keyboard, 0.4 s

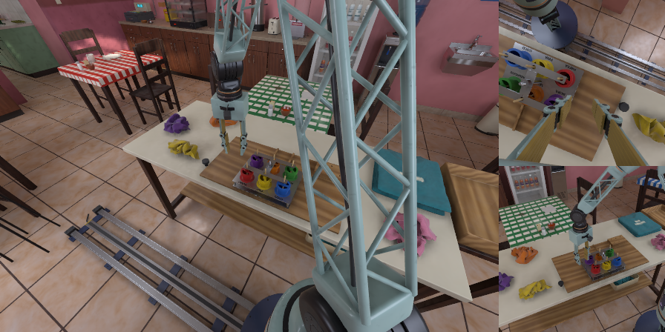R -64 533 655, 2 100 -1, -98 2 22, 54. Base. Head -22 44. Camera 700, 0 70 71, 100 0 0

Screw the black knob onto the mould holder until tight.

> a88 f18 w35 q8
